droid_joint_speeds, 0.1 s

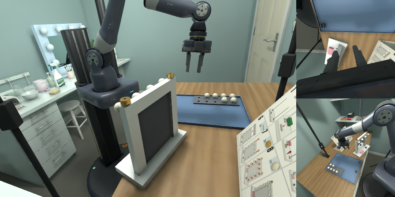R joints -28 41 71 -12 76 -99, 516 186 260, -1 -24 -97, 76 63 -17, 38. Torso joints 580. Base. Camera 843 -413 454, -66 62 -43, 72 68 -12

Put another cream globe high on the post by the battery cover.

[-0.22, 0.35, -0.29, 0.36, -0.08, -0.24, 0.65, 0.000, 0.000, 0.000, 0.00]
